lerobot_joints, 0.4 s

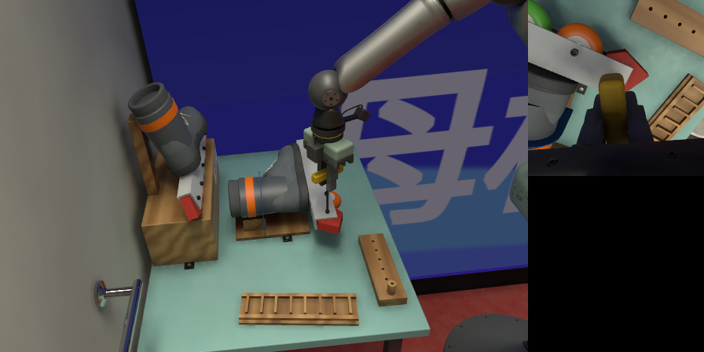R joints 7 33 4 94 -3 53 150, 589 -37 200, 0 0 -100, -48 88 0, 17. Torso joints 582. Base. Camera 750 792 833, -2 -81 -58, -99 8 -7
{"j1.pos": 6.5, "j2.pos": 33.2, "j3.pos": 3.8, "j4.pos": 93.8, "j5.pos": -2.6, "j6.pos": 53.0, "j7.pos": 149.7, "grip.pos": 15, "t1.pos": 582.1, "forward.pos": 0.0, "left.pos": 0.0, "turn_left.pos": 0.0}

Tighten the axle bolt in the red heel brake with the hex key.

{"j1.pos": 10.5, "j2.pos": 32.9, "j3.pos": 9.2, "j4.pos": 93.6, "j5.pos": -6.2, "j6.pos": 53.9, "j7.pos": 126.5, "grip.pos": 0, "t1.pos": 582.0, "forward.pos": 0.1, "left.pos": 0.0, "turn_left.pos": 0.0}
